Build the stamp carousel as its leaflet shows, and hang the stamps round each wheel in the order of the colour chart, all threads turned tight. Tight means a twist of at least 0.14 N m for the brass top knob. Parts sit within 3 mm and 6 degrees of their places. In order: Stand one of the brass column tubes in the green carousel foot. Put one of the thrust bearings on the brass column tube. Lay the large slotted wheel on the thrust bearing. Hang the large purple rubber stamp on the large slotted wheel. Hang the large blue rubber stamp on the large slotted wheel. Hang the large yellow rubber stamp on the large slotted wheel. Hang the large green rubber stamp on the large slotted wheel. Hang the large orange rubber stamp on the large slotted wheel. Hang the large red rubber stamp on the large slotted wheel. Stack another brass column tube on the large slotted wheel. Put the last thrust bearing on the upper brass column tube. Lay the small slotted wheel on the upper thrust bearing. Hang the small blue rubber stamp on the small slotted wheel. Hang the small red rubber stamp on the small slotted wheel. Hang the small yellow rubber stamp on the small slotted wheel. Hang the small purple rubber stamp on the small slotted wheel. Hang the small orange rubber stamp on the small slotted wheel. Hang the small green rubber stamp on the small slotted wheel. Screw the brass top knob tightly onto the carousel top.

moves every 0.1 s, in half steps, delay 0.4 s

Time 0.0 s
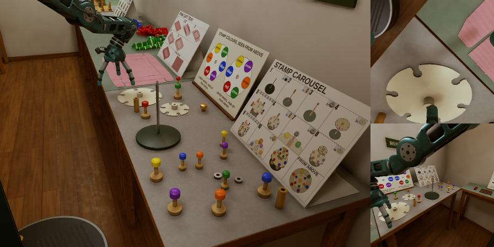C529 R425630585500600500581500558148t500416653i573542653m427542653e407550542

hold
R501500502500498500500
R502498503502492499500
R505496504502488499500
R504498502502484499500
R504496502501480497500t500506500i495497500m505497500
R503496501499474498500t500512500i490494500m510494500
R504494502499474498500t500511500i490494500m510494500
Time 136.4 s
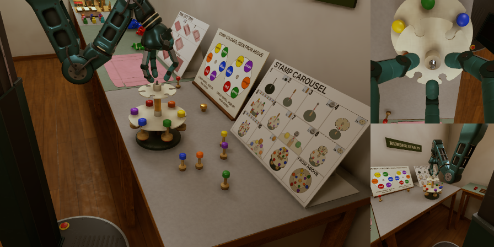C529 R480586484499600498402499517037t500473652i523513652m477513652e421578478

R538558424500514500500
R535568430497512499500
R533574434499512498500
R529580439499512498500
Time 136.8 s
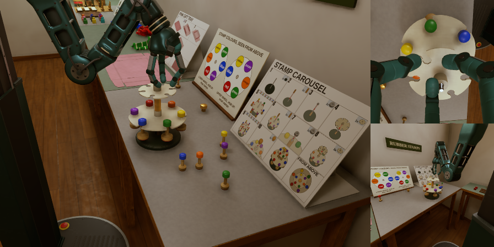C529 R487588471499600501405499530030t500475652i520511652m480511652e425577475

R527580440499510498500
R525576448499510498500
R522566454499510498500
R516550467497506499500
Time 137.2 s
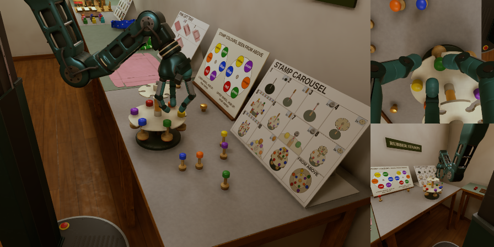C529 R495602456499600501408498540031t500476653i520512652m480512652e423578470

R510534478497504499500
R506518490
hold
R500498500499500498500
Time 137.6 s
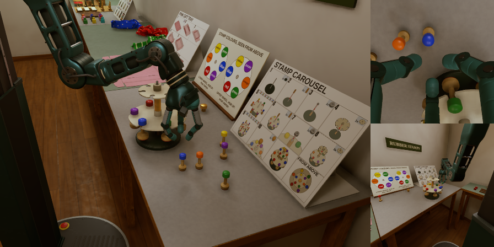C529 R500618444499600502412498547031t500476653i520512652m479512652e423577467

hold
R500502500
R501512502
R498524501
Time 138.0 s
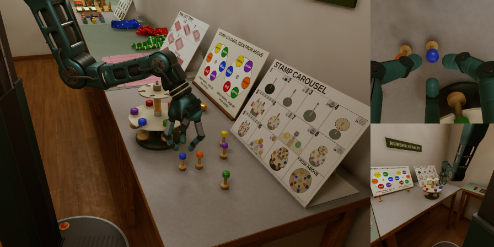C529 R501622441499600501413499548031t500476653i520512652m479512652e424577467

R498534501
R500538500t500503500i498499500m502499500
R500530500t500506500i496498500m504498500
R500518500i496497500m504497500
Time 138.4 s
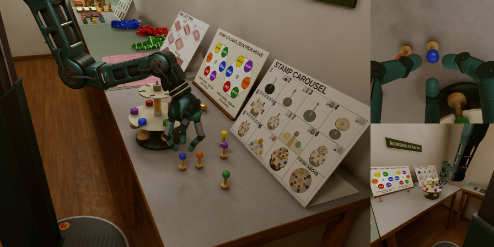C529 R501623441499600500413499548031t500476653i520512652m479512652e424577467

Rt500506500i496497500m504497500
R500502500t500505500i496497500m504497500
Rt500502499i498499499m502499499
Rt500505498i493496497m506496497
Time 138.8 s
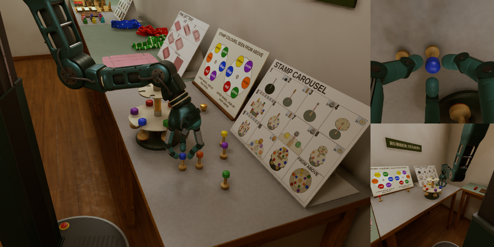C529 R501630441499600500413499548027t500479653i519511653m481511653e423577467

R498496501t500508496i490494495m510494495
R500478504t500509496i489494494m511494494
R502456511500498500500t500508496m510494495
R504436530500494500500
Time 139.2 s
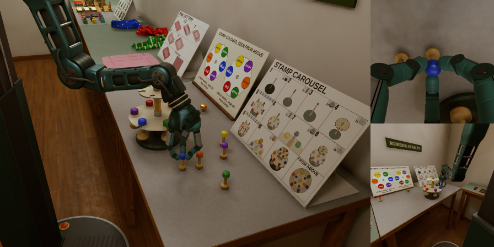C529 R501631441499600500413499548018t500484653i515509653m485509653e423577467

R504428554500492500500
R505426571500492500500
R506430580500492500500
R506434585501492502500
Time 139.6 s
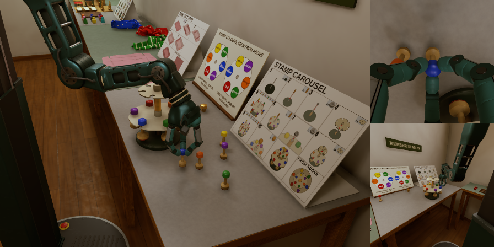C529 R501627442499600500412499548015t500485652i514508652m486508652e423577467

R504436586501492502500
R502438590501494502500
R499442592501494502500
R492450596501494502500
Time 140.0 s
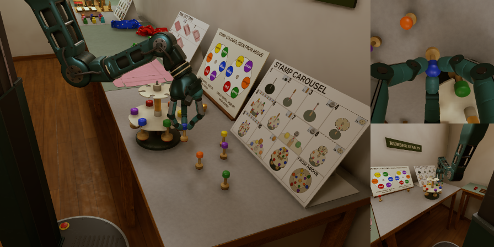C529 R502611456500600500410500543015t500485652i514508652m486508652e425577471

R481460597502494499500
R467472597502494499500
R454482590
R442494574501496502500
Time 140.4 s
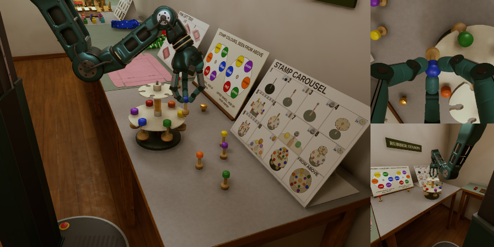C529 R503598475499600500408499538015t500485652i514508652m486508652e431575477

R438502556
R446506534501498502500
R461506516
R480504505
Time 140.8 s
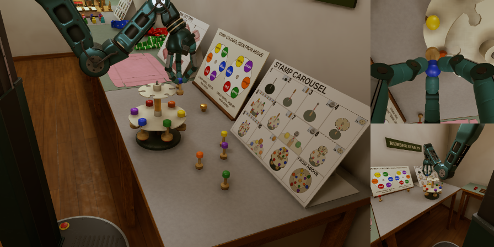C529 R496591495500600500406500535015t500485652i514508652m486508652e431574484

hold
R500502500
hold
R499500498
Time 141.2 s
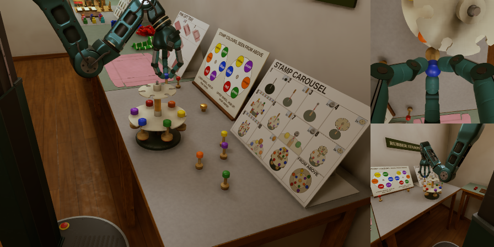C529 R485592504500600500406500533015t500485652i514508652m486508652e424576486

R497500488498498501500t500506497i491494496m508495496
R497502476497498499500i492495496
R497502472
R495502473m507496496
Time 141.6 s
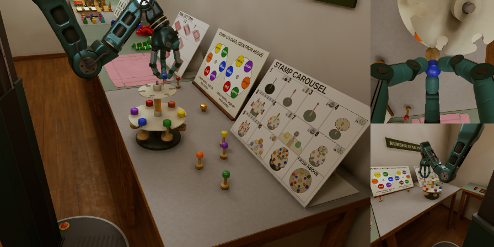C529 R484592504499600500406499533015t500485652i514508652m486508652e423577486

R494504474
R494506478
R496512489i491494495m508495496
R498520497m509495496
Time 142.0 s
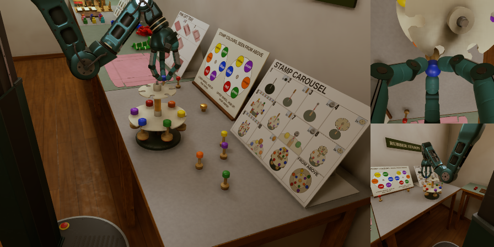C529 R484593500499600499405500532015t500485652i514508652m486508652e422577484

R500516500t500507497i490494495
Rm510494495
Rt500508496i489493494m511494494
Ri489493494
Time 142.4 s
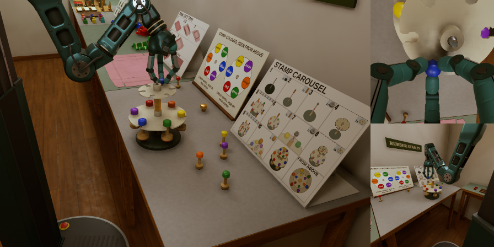C529 R482594496500600499405500532016t500485652i514508652m486508652e419578482

Rt500506497i492495496m508495496
Rt500502499i497498499m503498499
Rt500499500i501500500m499500500
Rt500499500m499501500
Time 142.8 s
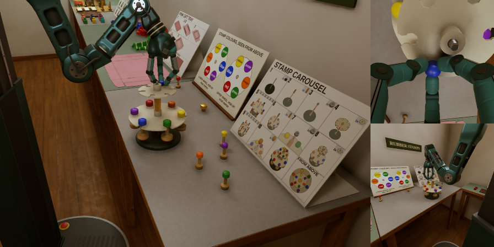C529 R482596496500600499405500532015t500485652i514508652m486508652e418578482

Rt500498500i501501500m498501500
Rt500497500i502501500m498501500
Rt500496500i504502500m497502500
Rt500496501i505503501m498501500
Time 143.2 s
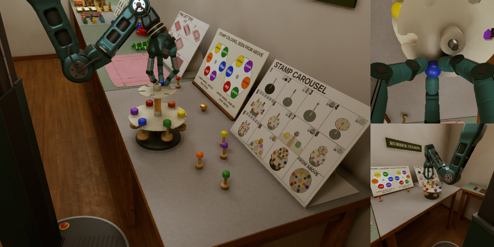C529 R482596496500600499405500532017t500484652i515509652m485509652e418578482

Rt500496501
Ri504502501
R500498500t500497501i504502501
R501482502
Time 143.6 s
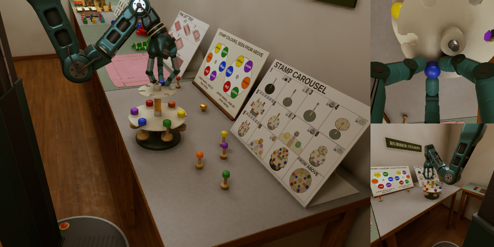C529 R482596496500600499405500532020t500482651i515509651m483510652e418579481

R501462509500496500500t500496500i503502501m499501500
R503454533500484500500t500498500i501500500m498501500
R507460559500474500500
R511474584501470502500i499500500
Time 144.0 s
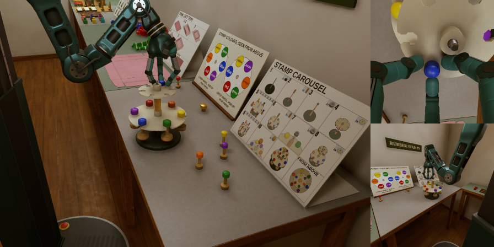C529 R482595496499600499405500532027t500478652i520511652m482511652e418578481

R510488603501468502500
R511498612502468499500
R514504613502470499500
R513510611502472499500
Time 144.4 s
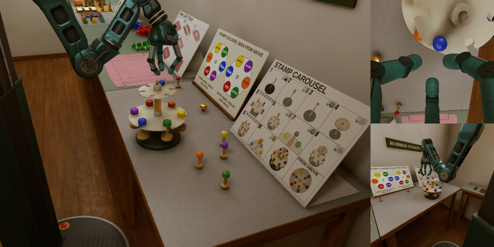C529 R483587504500600499402500520031t500476652i521512652m480511652e424576486

R513512611503472498500
R513514611503474498500
R514514613503474498500
R513516611503474498500
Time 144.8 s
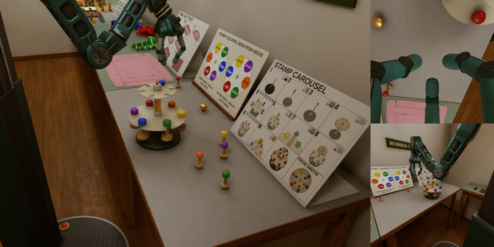C529 R486587528500600499400500497031t500476652i521512652m480512652e429572496

R513516611504474495500
R513516611504474495500
R513518611506474494500
R513518611505474492500
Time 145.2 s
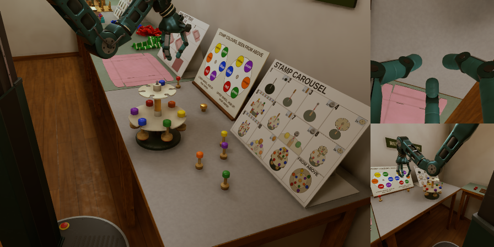C529 R489590552500600500403500477031t500476652i521512652m480512652e432567506

R512518609505474492500
R512516602505476492500
R512514586507480491500
R510510564505486492500
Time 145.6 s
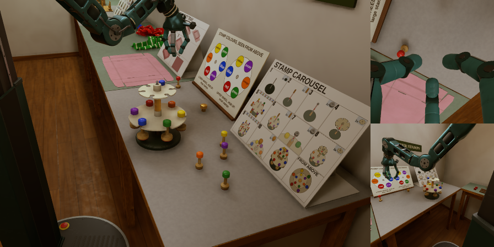C529 R492594576503600502409504458031t500476652i521512652m480512652e435560517

R507506540503490493500
R504502519
hold
hold
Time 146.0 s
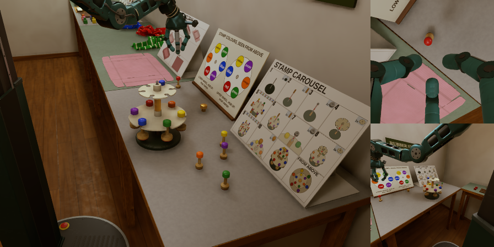C529 R494597597508600505418509444031t500476652i521512652m480512652e438549529

hold
hold
hold
R502502499
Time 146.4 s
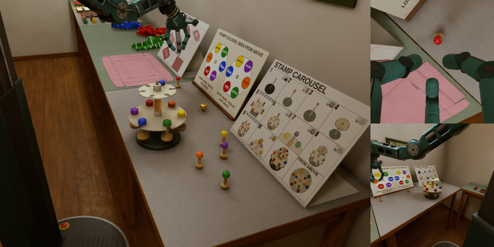C529 R495597601510599506420511442031t500476652i521512652m480512652e438545532

hold
hold
hold
R500502500
R500514500e500512500
